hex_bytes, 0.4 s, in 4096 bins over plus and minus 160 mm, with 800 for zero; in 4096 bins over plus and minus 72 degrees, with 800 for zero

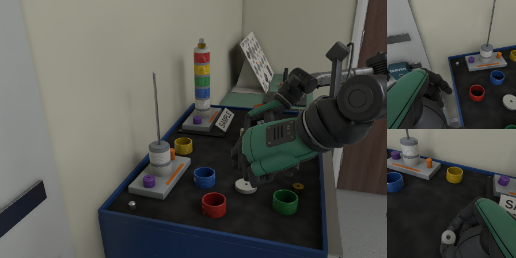R 161 440 853, -16 87 -47, -95 0 32, 10, tips 15 28 124, 15 61 125, 6 44 71, -10 40 63, -21 39 57. L 105 289 478, 8 87 49, 99 0 -15, 40, tips 15 -9 125, 15 -85 125, 6 -43 74, -10 -40 66, -21 -39 60. Base. Camera 461, -1 41 91, 100 3 0

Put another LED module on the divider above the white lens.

849802782800800800FFF8018188008017E97FE8018037CF8027FF7CF7FA80C7D0800800800800800800968800800800800800800800800800800800800800800800800800800
